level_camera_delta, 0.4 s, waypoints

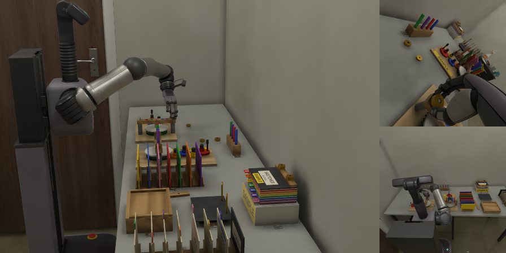R -81 564 1938, 0 100 -1, 20 -1 -98, 21, tips 10 23 104, 21 55 105, 6 58 106, -8 36 47. Base. Camera 655, 0 30 95, 100 1 0

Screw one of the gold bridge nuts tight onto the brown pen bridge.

R499500500500439500511t501494500i499507499m499505499r500498505 B500500500
